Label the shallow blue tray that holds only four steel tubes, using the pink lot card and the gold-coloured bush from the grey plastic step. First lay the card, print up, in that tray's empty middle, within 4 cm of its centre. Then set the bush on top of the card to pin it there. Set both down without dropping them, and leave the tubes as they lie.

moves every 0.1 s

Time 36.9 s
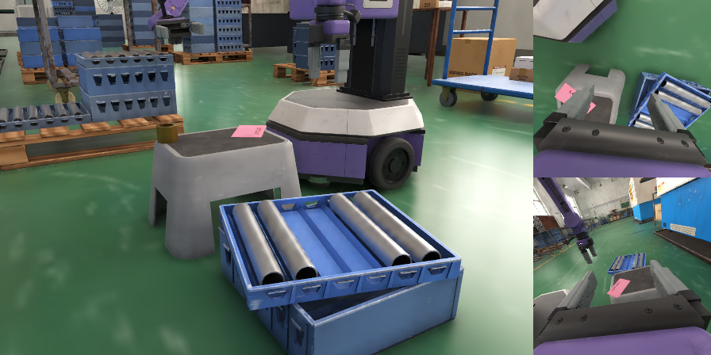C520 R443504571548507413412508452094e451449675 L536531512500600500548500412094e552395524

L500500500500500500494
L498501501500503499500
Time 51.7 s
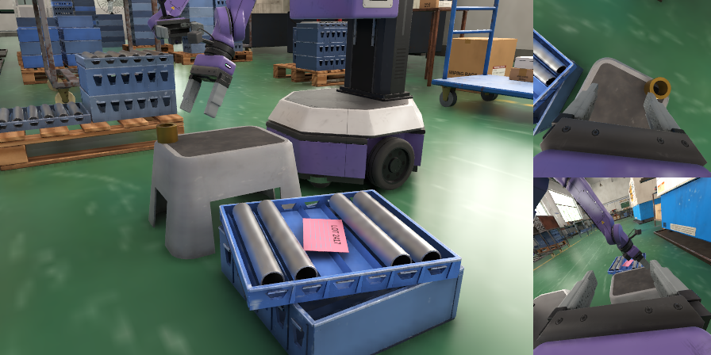C520 R443504571548507413412508452094e451448675 L458547498465587465430500571082e521427522

L451507541500515501500e485521515
L459511530500513501500
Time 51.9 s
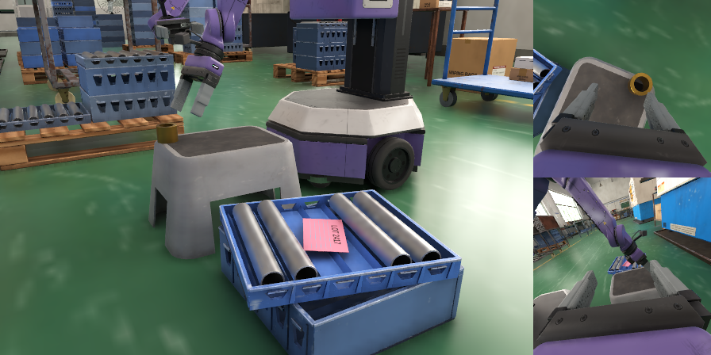C520 R443504571548507413412508452094e451448675 L451548504462587468436500577082e519430525

L468512519500511500500
L480510510
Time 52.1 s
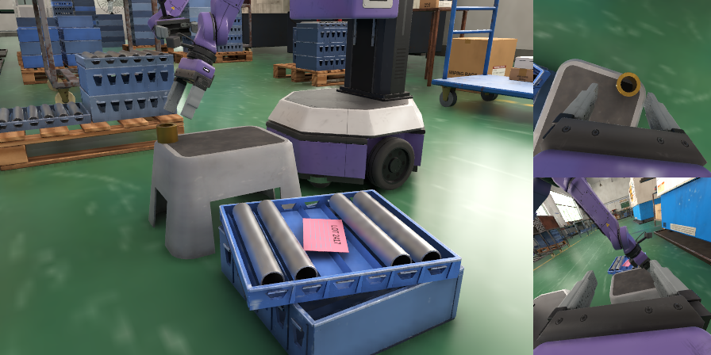C520 R443504571548507413412508452094e451448675 L446550507460587470440500580082e517434526

hold
hold
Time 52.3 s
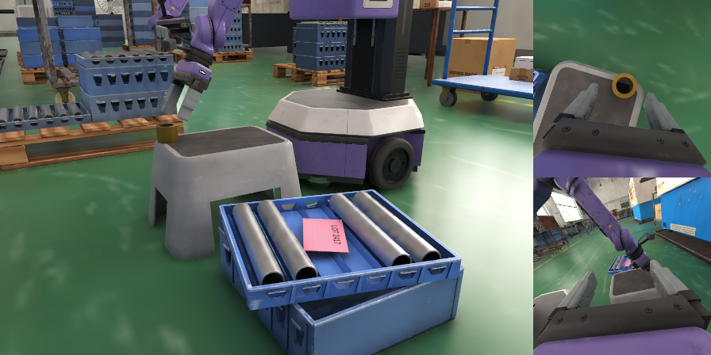C520 R443504571548507413412508452094e451448675 L444551508460587471442500581082e517436525

hold
hold
L495505498
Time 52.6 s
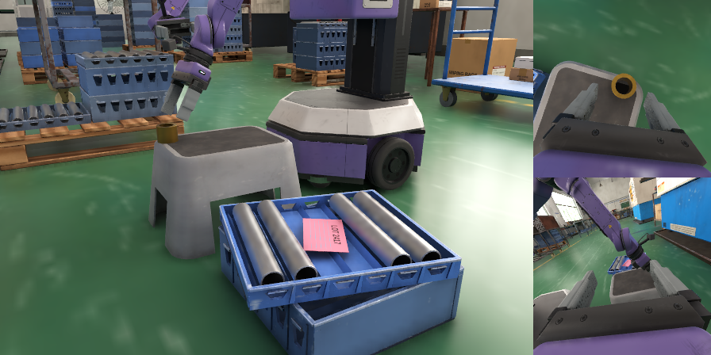C520 R443504571548507413412508452094e451448675 L444551508459587471442500581082e516436525

L491510496
L487518493
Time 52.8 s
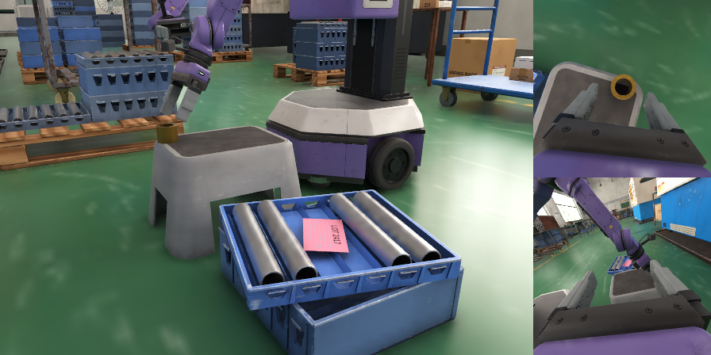C520 R443504571548507413412508452094e451448675 L443552507459587471442500581082e516438525

L486523492
L487524492
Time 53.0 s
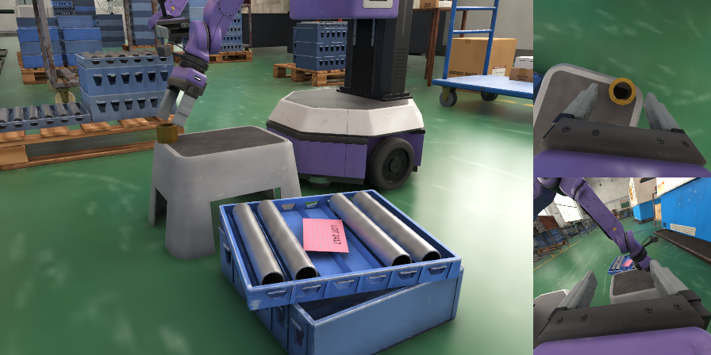C520 R443504571548507413412508452094e451448675 L441555506460587471442500581082e516442524

L490521493
L493516495
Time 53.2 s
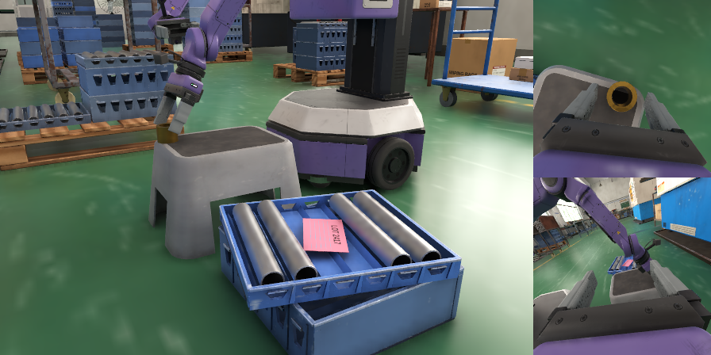C520 R443504571548507413412508452094e451448675 L439559505460587471442500581082e515447523

L496511497
hold
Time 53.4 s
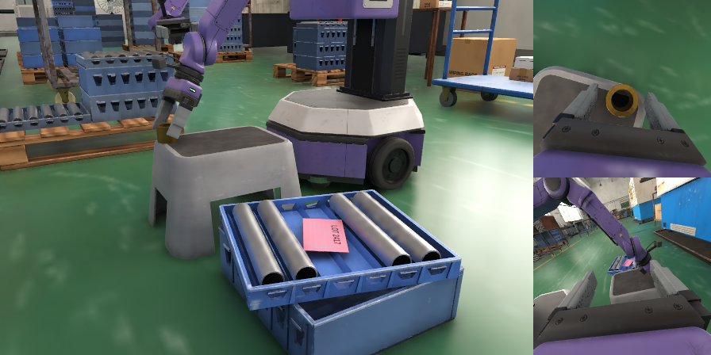C520 R443504571548507413412508452094e451448675 L438561505460587471442500581082e515450523

L498503499
hold
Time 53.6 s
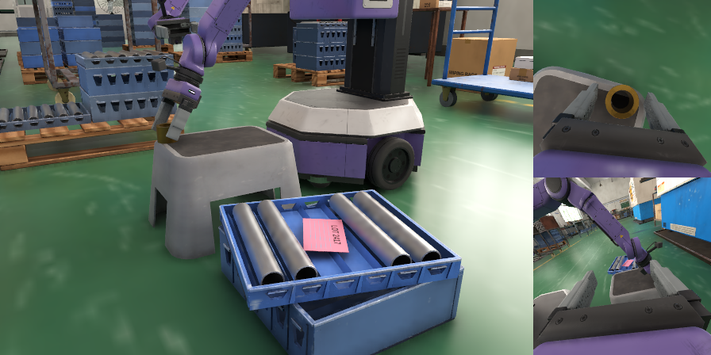C520 R443504571548507413412508452094e451448675 L438562504459587471442500581082e515451523

hold
hold
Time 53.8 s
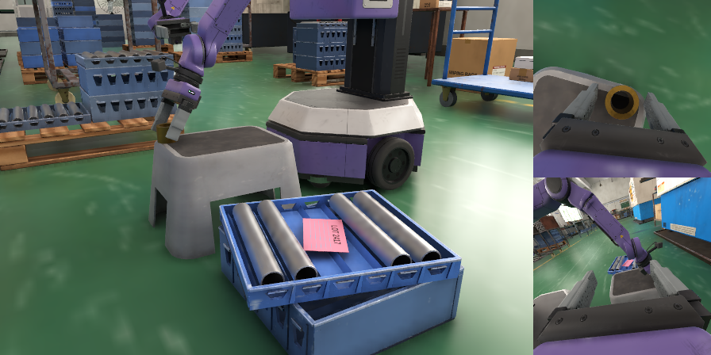C520 R443504571548507413412508452094e451448675 L438562504459587471442500581082e515451523

hold
L500500500500500501460
L500500500500500501460
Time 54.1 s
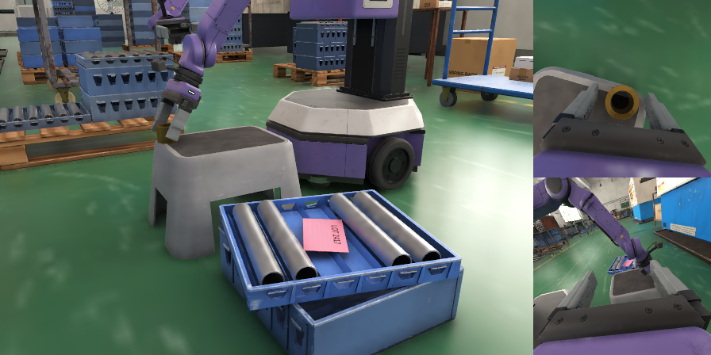C520 R443504571548507413412508452094e451448675 L438562504459587471442500581080e515451523

L500500500500500500460
L500500500500500500460
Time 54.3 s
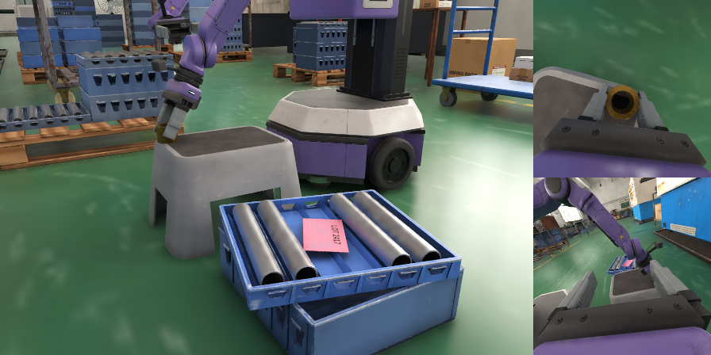C520 R443504571548507413412508452094e451448675 L438562504459586471442500581050e515451523

L500500500500500500490
L500500500500500500490
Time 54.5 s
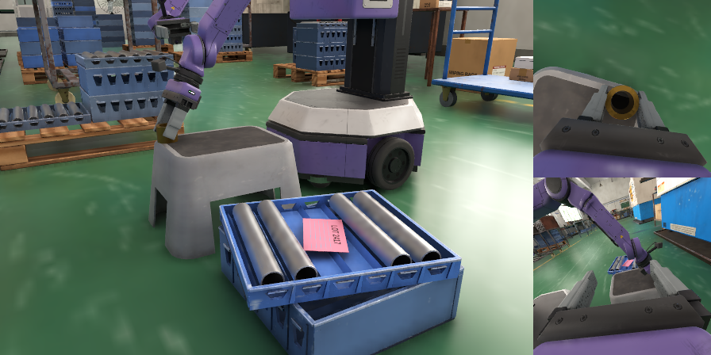C520 R443504571548507413412508452094e451448675 L438562504459586471442500581050e515451523

L501496499500500500490
L503490498
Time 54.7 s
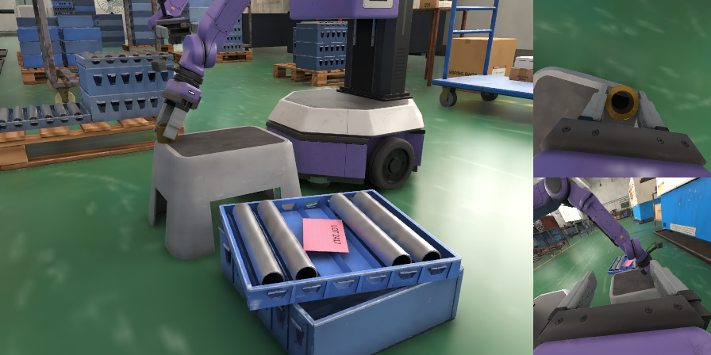C520 R443504571548507413412508452094e451448675 L438562504459586471442500581050e515451523

L510483492500498500500
L519477483500497500500e507471492
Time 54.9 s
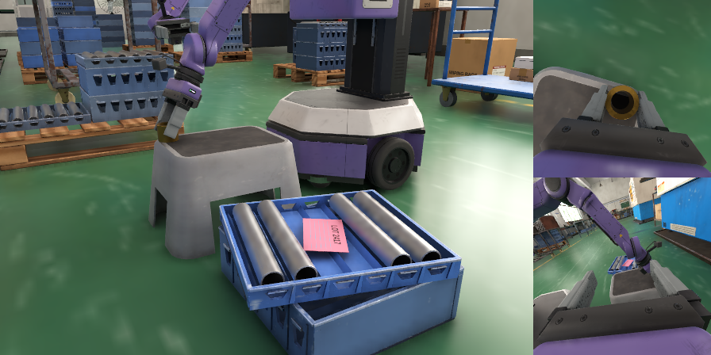C520 R443504571548507413413508452094e451448675 L439561504459586471442500581050e515449523

L530477473500495500500e510466490
L541478464500494500500e514463487
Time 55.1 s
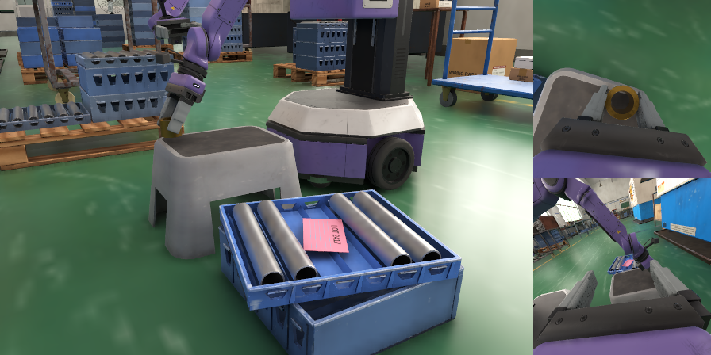C520 R443504571548507413412508452094e451448675 L441558502459586470440500580050e516444522

L549482457500493500500e517466483
L554486453500493500500e522471475
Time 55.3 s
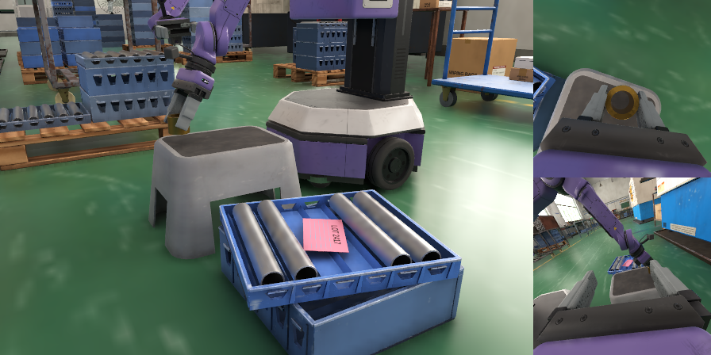C520 R443504571548507413413508452094e451448675 L449554494460586469437500578050e519438520

L556490452500493500500e529477465
L557493452500493500500e535484458
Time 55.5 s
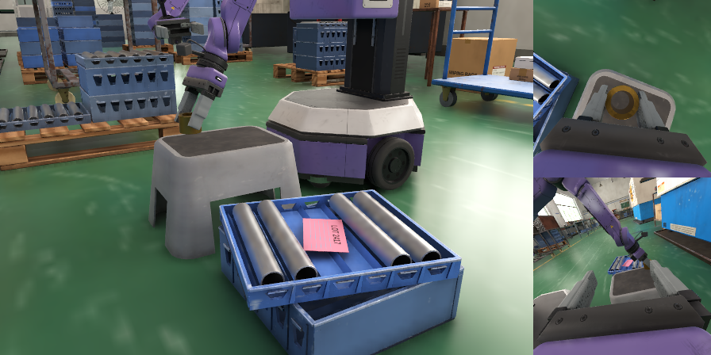C520 R443504571548507413413508452094e451448675 L457552487462586467435500576050e522434515

L557496452500494500500e540490454
L557498452500494500500e542494456
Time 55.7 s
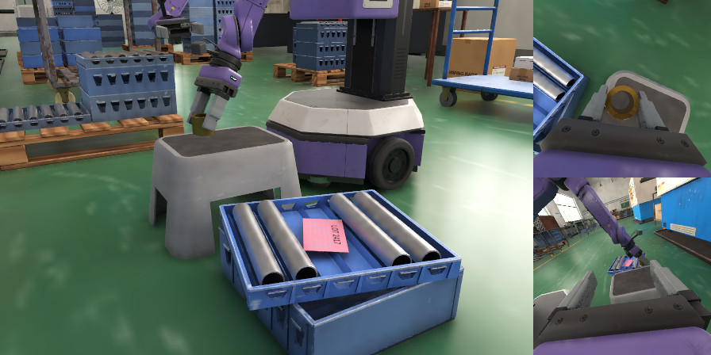C520 R443504571548507413413508452094e451448675 L466552480463586466432500573050e528432508

L556500451500494500500e544497458
L556502452500493500500e544500462
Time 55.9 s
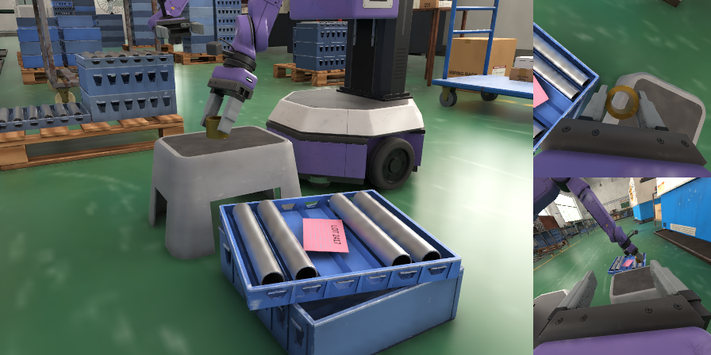C520 R443504571548507413412508452094e451448675 L475552472464586465430500571050e535431501

L556503451500493500500e545502465
L557505452500493499500e545505468
